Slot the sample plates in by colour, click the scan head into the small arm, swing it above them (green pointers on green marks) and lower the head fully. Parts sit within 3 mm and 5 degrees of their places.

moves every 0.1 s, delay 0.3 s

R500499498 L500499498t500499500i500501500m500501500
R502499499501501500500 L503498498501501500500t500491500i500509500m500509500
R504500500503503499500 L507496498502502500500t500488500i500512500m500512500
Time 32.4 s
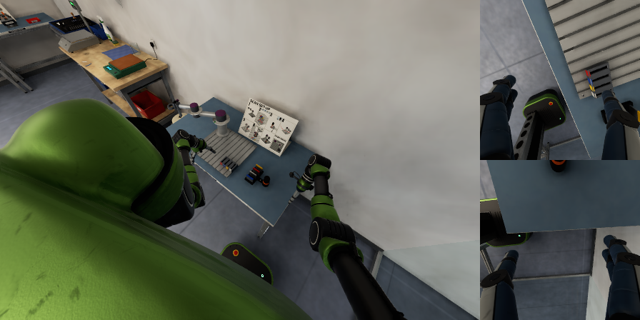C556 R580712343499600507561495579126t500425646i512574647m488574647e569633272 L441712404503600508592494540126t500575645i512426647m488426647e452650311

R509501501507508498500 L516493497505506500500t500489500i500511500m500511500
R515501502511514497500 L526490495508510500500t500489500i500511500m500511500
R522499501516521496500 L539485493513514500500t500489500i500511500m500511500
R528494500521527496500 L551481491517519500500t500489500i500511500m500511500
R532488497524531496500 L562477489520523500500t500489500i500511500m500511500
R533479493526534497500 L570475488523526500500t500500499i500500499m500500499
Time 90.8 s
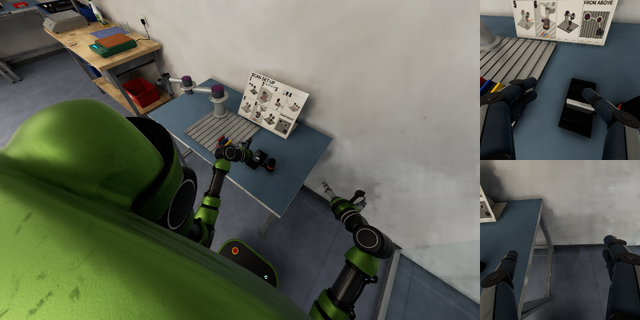C556 R606656316549557566580500440126t500425646i512574647m488574647e545656204 L517678393531559575587515452070t500544646i512457647m488457647e463657277

L504512497
L501507498
hold
hold
hold
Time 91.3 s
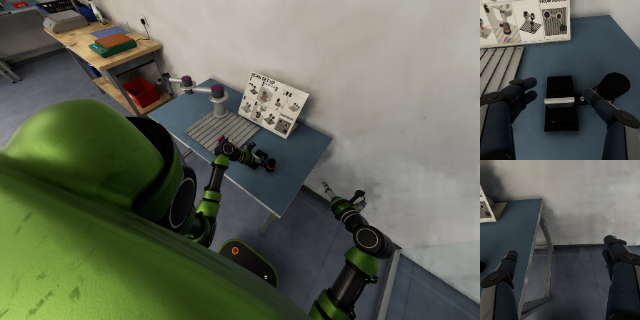C556 R606656316549557566580500440126t500425646i512574647m488574647e545656204 L524683388552559562569514429070t500544646i512457647m488457647e464657282

L500503499
L500507500
L501514500500500499500
L501518500
L500518499
L500514499t500496500i500504500m500504500
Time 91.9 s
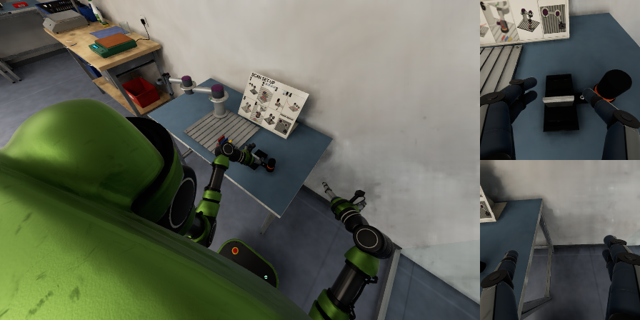C556 R606656316549557566580500440126t500425646i512574647m488574647e545656204 L524684388552559562569513429070t500544646i512457647m488457647e464657282

L499508499t500488500i500512500m500512500
Li500512500
Lt500489500i500512500
L500500498t500497499i500501499m500504499
Lt500488496i500506498m500512497
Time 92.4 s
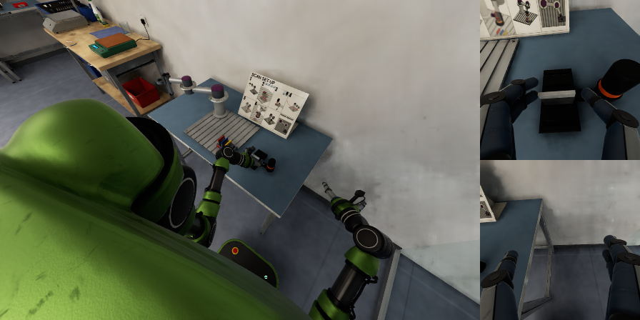C556 R606656316549557566580500440126t500425646i512574647m488574647e545656204 L524691388553559562569513429061t500540646i512461647m488461647e464657282

Lt500479492i500513496m500520495
Lt500478493i500514496m500522495
L500498500t500476492i500515496m500529493
L500493500t500478493m500531493
L499484500t500479494
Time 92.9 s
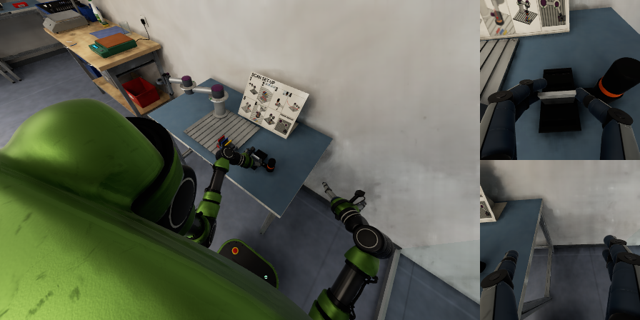C556 R606656316549557566580500440126t500425646i512574647m488574647e545656204 L524691388552559562569513429044t500529644i512475645m488463647e464657282

L498471500500498500500t500482495i500500501m500528494
L496461501500495500500t500484496i500497502m500527495
L491463503500488500500t500486496i500496502m500526495
L486472506500480500500t500487497i500496501m500525495
L480484510500471501500t500489497i500496501m500523496
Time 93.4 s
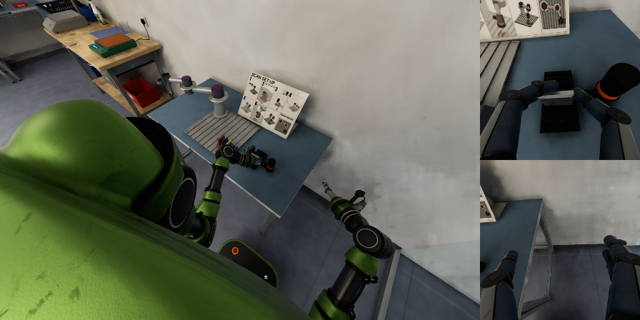C556 R606656316549558566580500440126t500425646i512574647m488574647e545656204 L524687388552559562570513429035t500526644i512489641m488461647e464657282

L475491514500464501500m500525495
L471496516499459501500m500526495
L470497517499456501500t500489497
L469497517500455501500
L469497518500455501500t500486497i500501500
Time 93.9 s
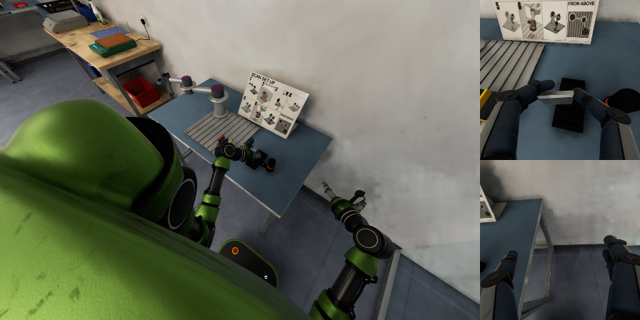C556 R606656316549557566580500440126t500425646i512574647m488574647e545656204 L518677392532560574587513452038t500527644i512483644m488461647e463657277

L470496519501456500500
L470496519500456500500
L470497519500456501500
L471496519500457501500t500487497i500499500m500522496
L474499518501461501500t500488497i500498500m500521496
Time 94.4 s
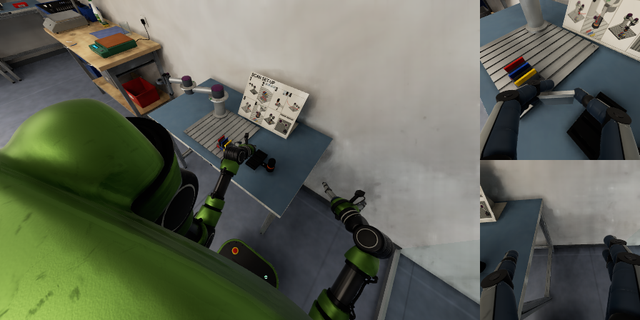C556 R606656316549557566580500440126t500425646i512574647m488574647e545656204 L504677400483562577598514510039t500528645i512483644m488462647e463657277

L478502515501467501500t500489497
L484507510500477501500m500523495
L490510505500486501500t500488497
L495509501
L498505500500497500500t500486497i500501500m500524495
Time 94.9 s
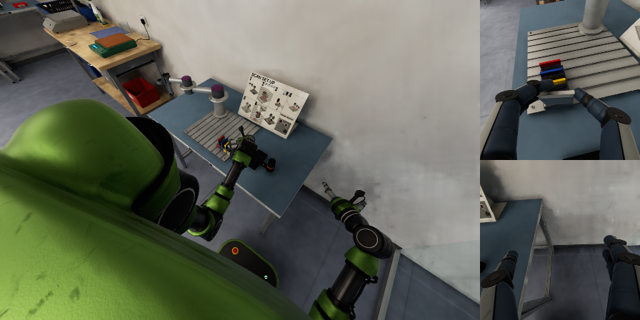C556 R606656316549558566580500440126t500425646i512574647m488574647e545656204 L492677407445562556578515561039t500528645i512482644m488462647e469656290

hold
hold
L499499499
Lt500487497m500523495
L499501499t500488497i500499500m500522495
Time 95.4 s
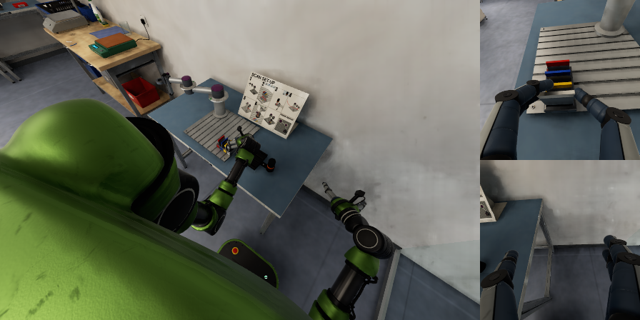C556 R606656316549557566580500440126t500425646i512574647m488574647e545656204 L490680408438561549570515570039t500529645i512482644m488462647e471655293

L499506499
L499511499
L499516499500501499500
L500517499
L500517498
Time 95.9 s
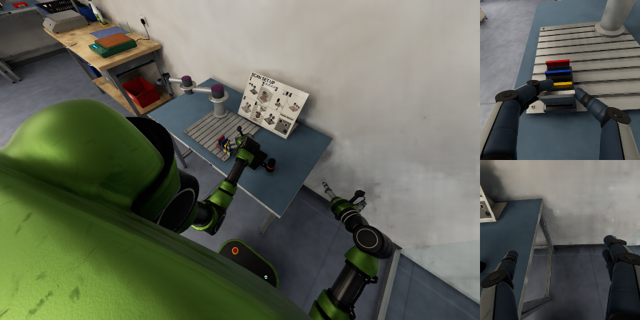C556 R606656316549557566580500440126t500425646i512574647m488574647e545656204 L490681408438561548570515570040t500529645i512482644m488462647e471655293

L500513499500500500500
hold
hold
hold
hold
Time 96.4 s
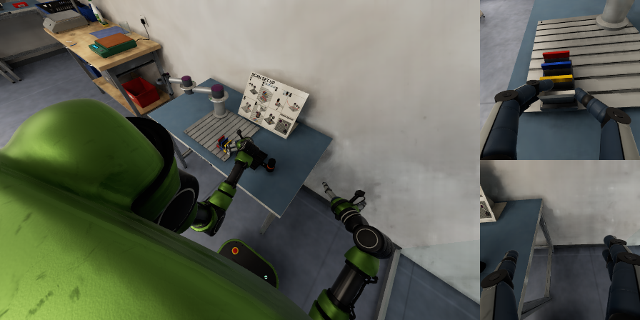C556 R606656316549557566580500440126t500425646i512574647m488574647e545656204 L490688408439562549570515570040t500529645i512482644m488462647e471655293

L499500499t500494498m500512498
Lt500500501m500501500
Lt500502500i500498500m500499500
Lt500503500i500497500m500498500
Lt500503499i500495500m500497500
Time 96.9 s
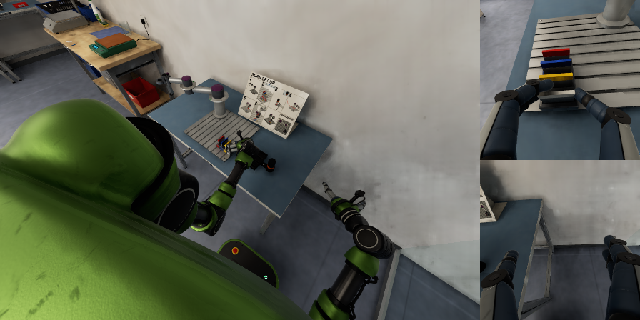C556 R606656316549557566580500440126t500425646i512574647m488574647e545656204 L490688408438562549570515570040t500529645i512482644m488462647e471655293

Lt500508500i500487502m500492500
Lt500508500i500484502m500494500
Li500487502m500499500
Li500492501m500504499
Lm500506500
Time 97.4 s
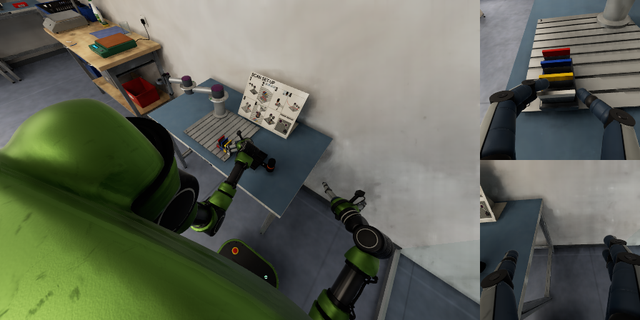C556 R606656316549557566580500440126t500425646i512574647m488574647e545656204 L489688408438562549570515570055t500536645i512473645m488456647e471656293

L500496499t500504501i500494501m500501500
L500490499t500504500
L502481498500501500500t500499500i500501500m500501500
L504472495500503500500t500491499i500508499m500506499
L511471489501507499500t500497500i500503500m500503500
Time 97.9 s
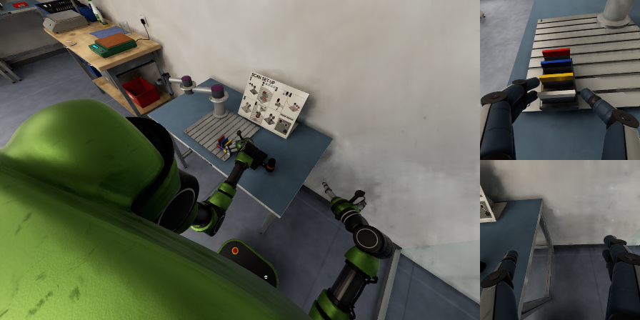C556 R606656316549557566580500440126t500425646i512574647m488574647e545656204 L489688408438562549570515570066t500542646i512460647m488458647e471656293

L520478481501512498500t500494500i500504500m500505500
L532487471502518497500t500501500i500499500m500501500
L542493463503525497500t500501500m500501500
L551497455503530496500
L556498450504534496500
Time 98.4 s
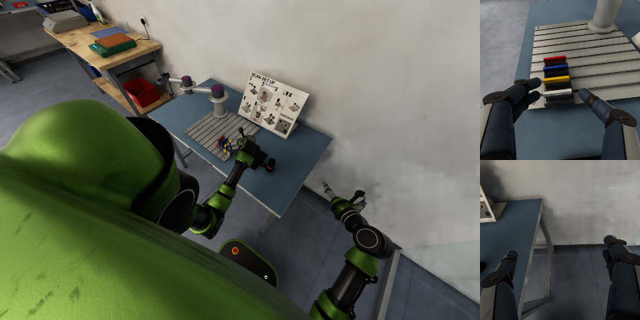C556 R606656316549557566580500440126t500425646i512574647m488574647e545656204 L494679405444562554576514563056t500536645i512464647m488463647e470656290

L559498448504536495500
L560498447504537495500
L560498448504536495500
L557499451503535495500
L551499456503531495500
